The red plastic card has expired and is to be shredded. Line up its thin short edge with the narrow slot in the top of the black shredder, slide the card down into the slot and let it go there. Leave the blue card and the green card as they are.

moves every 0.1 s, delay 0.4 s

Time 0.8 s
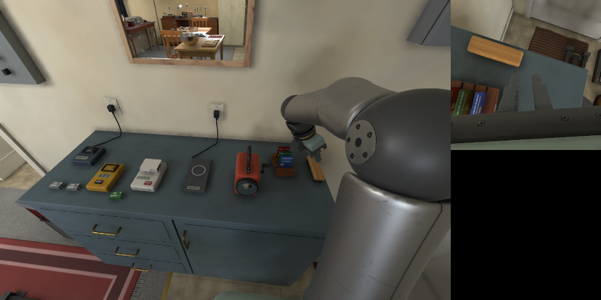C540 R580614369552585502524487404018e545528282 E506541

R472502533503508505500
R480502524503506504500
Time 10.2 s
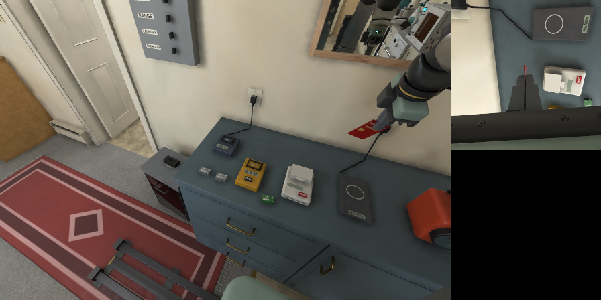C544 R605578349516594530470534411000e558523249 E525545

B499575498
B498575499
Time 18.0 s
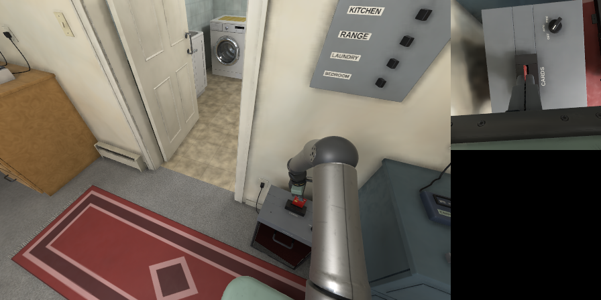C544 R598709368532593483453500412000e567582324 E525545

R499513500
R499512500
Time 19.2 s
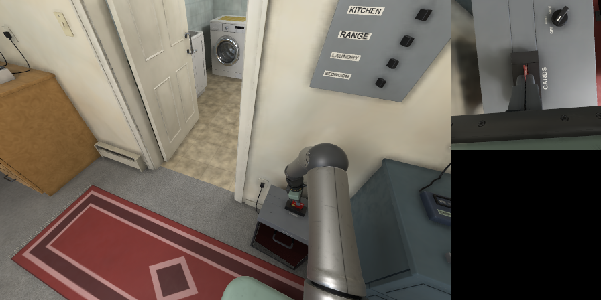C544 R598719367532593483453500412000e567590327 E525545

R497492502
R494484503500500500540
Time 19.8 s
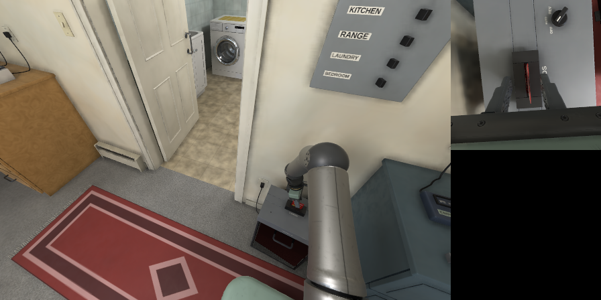C544 R597717368532593483453500412040e567590327 E525545

R486463492500500500530
R488470493
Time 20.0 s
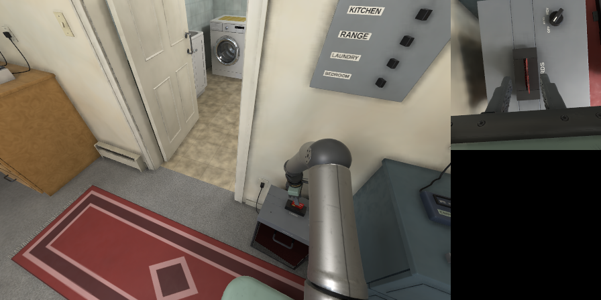C544 R595711369532593483453500412041e565585326 E525545

R491479495
R495487497
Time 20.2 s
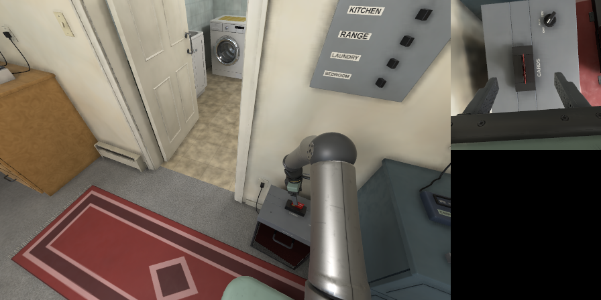C544 R592702368532593483453500412093e563578323 E525545

R498494498
hold
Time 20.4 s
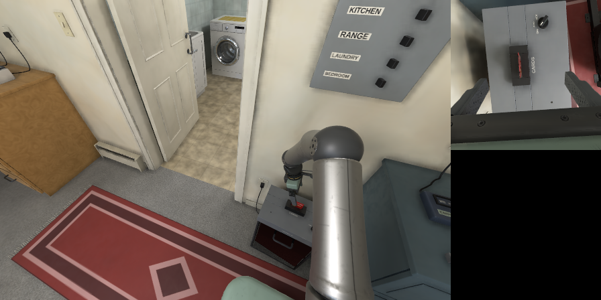C544 R589694366532593484453501412110e561571320 E525545

hold
hold
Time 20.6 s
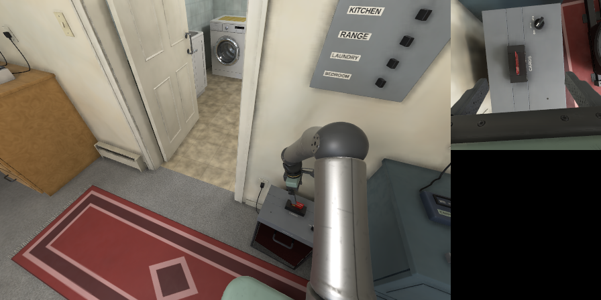C544 R587690366532593483453500412110e560567318 E525545

hold
hold
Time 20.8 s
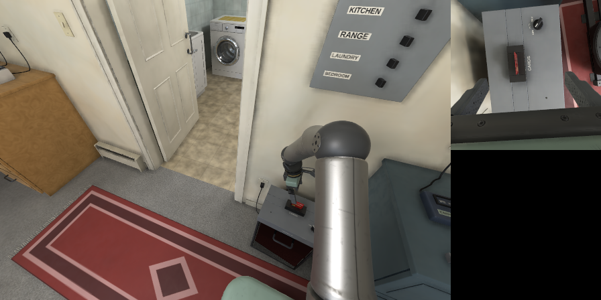C544 R587689365532593483453500412110e560565317 E525545

hold
hold
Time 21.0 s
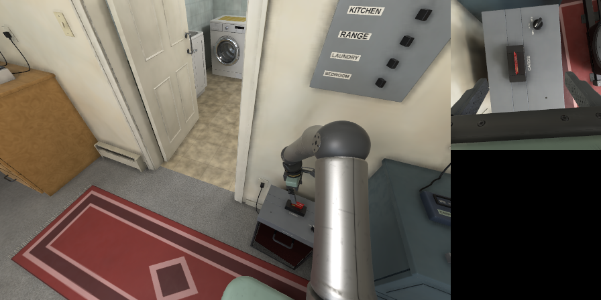C544 R587689365532593483453500412110e560565317 E525545

hold
hold
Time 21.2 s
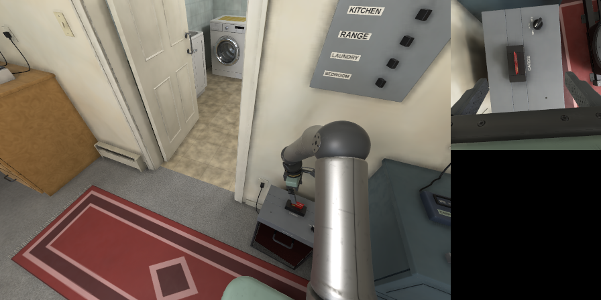C544 R587689365532593483453500412110e560565317 E525545

hold
hold
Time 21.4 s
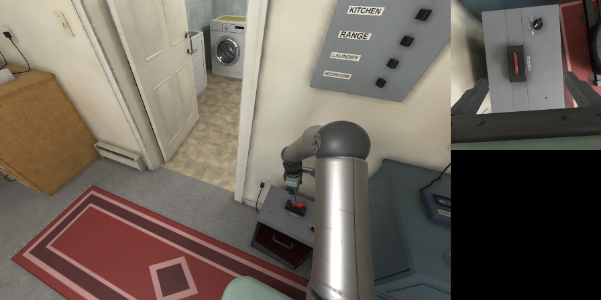C544 R587689365532593483453500412110e560565317 E525545

hold
hold
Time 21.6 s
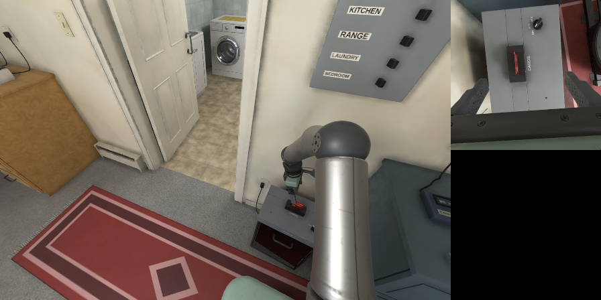C544 R587689365532593483453500412110e560565317 E525545

hold
hold
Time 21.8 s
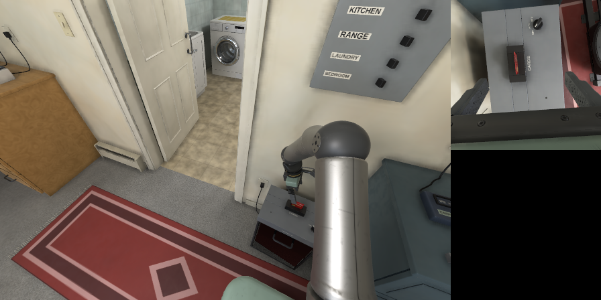C544 R587689365532593483453500412110e560565317 E525545

hold
hold
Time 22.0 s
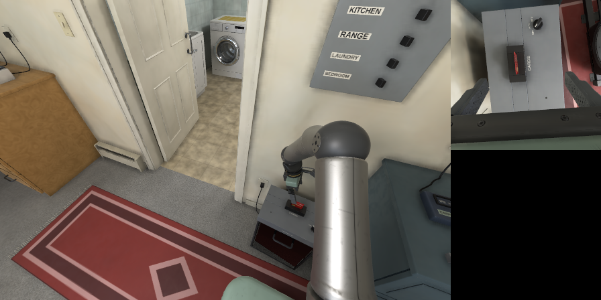C544 R587689365532593483453500412110e560565317 E525545

hold
hold
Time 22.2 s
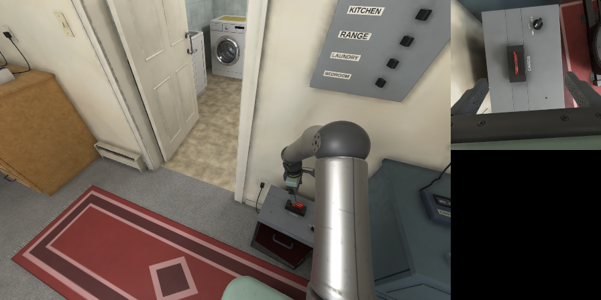C544 R587689365532593483453500412110e560565317 E525545

hold
hold
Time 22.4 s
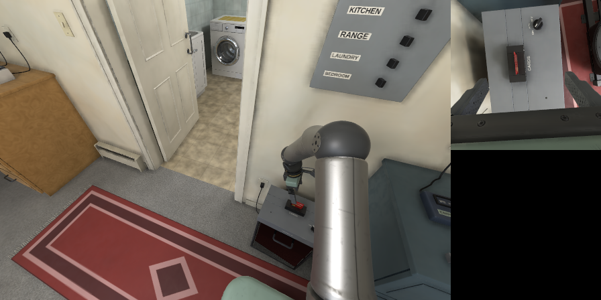C544 R587689365532593483453500412110e560565317 E525545

done
